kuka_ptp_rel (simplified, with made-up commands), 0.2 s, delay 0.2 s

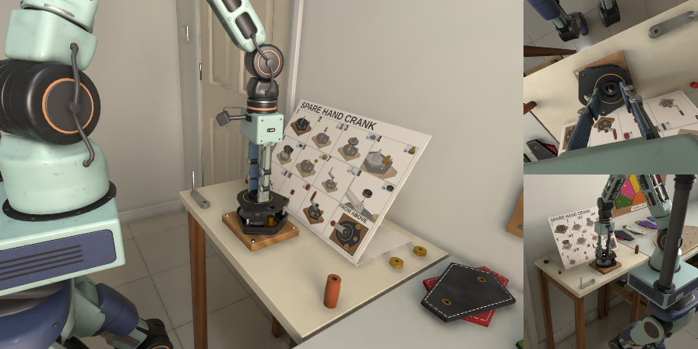R joints -39 23 -35 126 22 36 -9, 405 55 102, 1 -1 -100, 4 100 -1, 41. Torso joints 351. Base. Camera 88 -520 416, 45 80 -39, 88 -47 5

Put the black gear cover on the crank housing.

PTP_REL {A1 0.68, A2 0.83, A3 0.75, A4 0.15, A5 0.87, A6 -0.92, A7 -0.75}
GRIP(31.2)
